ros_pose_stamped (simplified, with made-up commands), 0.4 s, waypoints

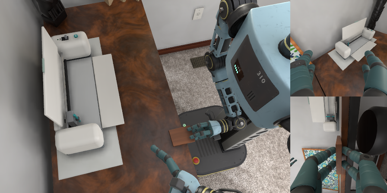R 245 50 7, 100 0 0, 0 0 -100, 9, tips 19 -12 132, 19 13 132, -19 13 132, -19 -12 132. L 488 208 398, 69 -56 -46, -65 -76 -4, 112, tips 19 66 131, 19 -66 131, -19 -66 131, -19 66 131. Camera 501 254 972, -9 -40 -91, -97 23 0
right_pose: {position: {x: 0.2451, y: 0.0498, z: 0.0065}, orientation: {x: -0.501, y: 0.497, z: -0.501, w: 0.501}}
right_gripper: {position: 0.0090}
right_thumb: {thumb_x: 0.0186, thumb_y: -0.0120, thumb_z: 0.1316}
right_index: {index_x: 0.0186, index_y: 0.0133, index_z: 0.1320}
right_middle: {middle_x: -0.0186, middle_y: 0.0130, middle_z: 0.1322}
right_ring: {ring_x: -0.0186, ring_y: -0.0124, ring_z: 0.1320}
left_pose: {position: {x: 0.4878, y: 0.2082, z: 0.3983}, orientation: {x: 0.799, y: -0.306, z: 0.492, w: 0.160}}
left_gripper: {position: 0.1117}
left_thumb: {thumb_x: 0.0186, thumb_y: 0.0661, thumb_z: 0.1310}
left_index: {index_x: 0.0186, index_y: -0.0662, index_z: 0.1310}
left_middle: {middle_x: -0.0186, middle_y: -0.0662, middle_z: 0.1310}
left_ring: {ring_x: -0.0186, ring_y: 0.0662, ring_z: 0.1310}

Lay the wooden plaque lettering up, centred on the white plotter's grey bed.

right_pose: {position: {x: 0.2451, y: 0.0498, z: 0.0105}, orientation: {x: -0.502, y: 0.502, z: -0.496, w: 0.499}}
right_gripper: {position: 0.0000}
right_thumb: {thumb_x: 0.0186, thumb_y: 0.0011, thumb_z: 0.1252}
right_index: {index_x: 0.0186, index_y: -0.0069, index_z: 0.1214}
right_middle: {middle_x: -0.0186, middle_y: -0.0075, middle_z: 0.1215}
right_ring: {ring_x: -0.0186, ring_y: 0.0076, ring_z: 0.1215}
left_pose: {position: {x: 0.4880, y: 0.2077, z: 0.3984}, orientation: {x: 0.799, y: -0.306, z: 0.492, w: 0.160}}
